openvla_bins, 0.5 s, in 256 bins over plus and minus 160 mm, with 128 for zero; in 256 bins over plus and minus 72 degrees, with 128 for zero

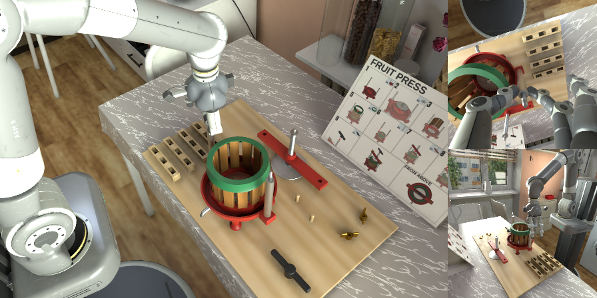R -37 -66 935, 2 58 81, -30 -77 56, 12, tips 0 -18 175, 30 94 176, 0 18 177, -30 99 175. Camera 899, -5 -65 -76

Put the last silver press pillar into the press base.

128 120 119 128 128 128 32 128 112 134 128 128 128 128 153 139 128 129 128
